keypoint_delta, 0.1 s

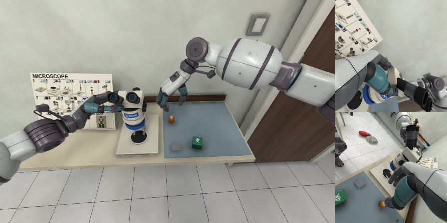R 25 425 510, 5 99 13, -94 9 -33, 50, tips 21 23 153, 34 93 154, 9 94 154. L -194 357 443, 98 0 21, 21 -13 -97, 75, tips 19 -19 156, 32 -111 157, 9 -118 154. Base. Head -3 43. Camera 1355, 0 68 73, 100 0 0

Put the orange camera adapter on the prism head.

R501538544492505477497497490t500499500m500500500 L500500501497503516502499487t501484499i499510501m500500500 B500500500 E501500
